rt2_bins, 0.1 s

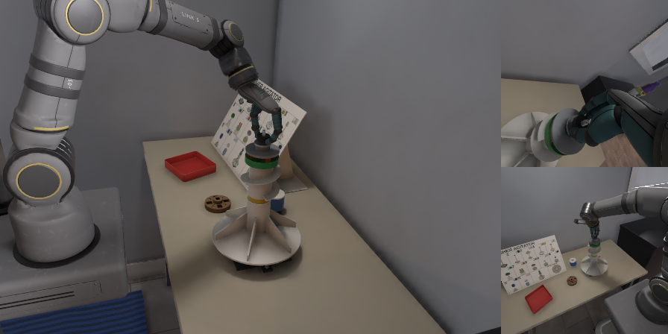R 489 76 307, 0 2 -100, 58 -81 -1, 21, tips 14 23 104, 18 56 105, 4 56 105. Base. Camera 193 -678 657, 30 83 -47, 95 -31 5

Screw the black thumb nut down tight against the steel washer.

0 128 128 128 128 128 82 237 128 128 128 128 128 128 128 128 128 128 128 128
